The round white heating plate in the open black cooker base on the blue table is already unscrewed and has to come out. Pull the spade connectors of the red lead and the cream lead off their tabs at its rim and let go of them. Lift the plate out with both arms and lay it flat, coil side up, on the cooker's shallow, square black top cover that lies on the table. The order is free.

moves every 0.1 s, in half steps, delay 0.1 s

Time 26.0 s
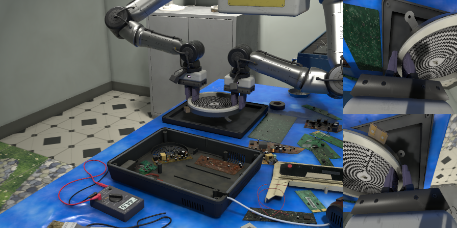C522 R515623590499600500415500552015e448556630 L555623567500600500414500552015e629593537

R509544525 L505544526
R506538509 L500538510
R502528502 L498528502
R502514500
R502504498 L498504498
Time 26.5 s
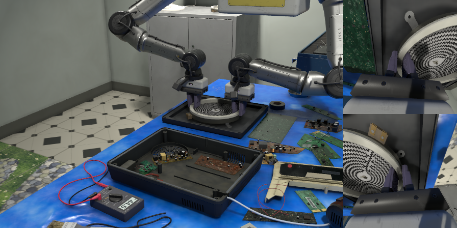C522 R517634598500600500414500552015e450560635 L557633574500600500414500552015e631595543

hold
hold
R502504498500500500521 L498504498500500502521
hold
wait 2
R502502500
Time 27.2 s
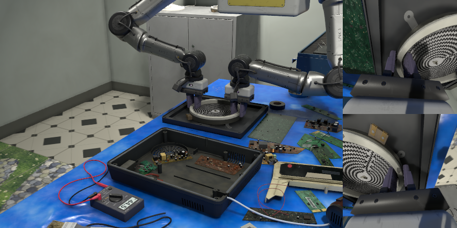C522 R517634597500600500414500552028e450560635 L556634574500600500414500552031e632596543

hold
R500496502 L500494498
R500480500 L500478498
R500462500 L500462498
R500444498 L498446498
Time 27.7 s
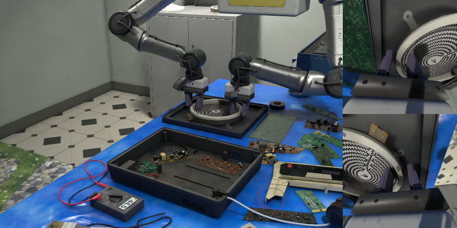C522 R517630597500600500415500552036e449559635 L556630574499600500414499552036e631595542

R500436500 L498436500e482496489
R500438500 L500436500e477496486
R500450500 L502448500e478492480
R500470500 L502470500e485494484
hold
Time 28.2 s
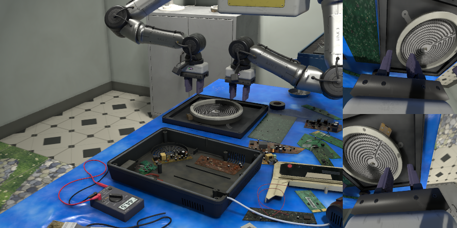C522 R517617598500600500414500552036e446555635 L556617574499600500414499552036e627594539

hold
hold
hold
hold
hold
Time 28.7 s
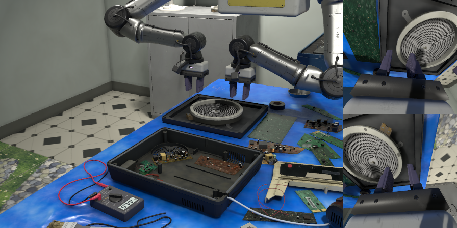C522 R517616597500600500415500552036e446555635 L556616574499600500414499552036e626594539

hold
hold
hold
hold
hold
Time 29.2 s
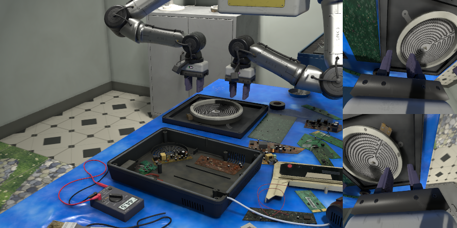C522 R517616597500600500414500552036e446555635 L556616574499600500414499552036e626594539

hold
hold
hold
hold
hold
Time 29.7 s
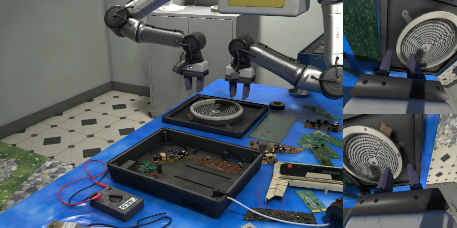C522 R517616597500600500414500552036e446555635 L556616574499600500414499552036e626594539

done
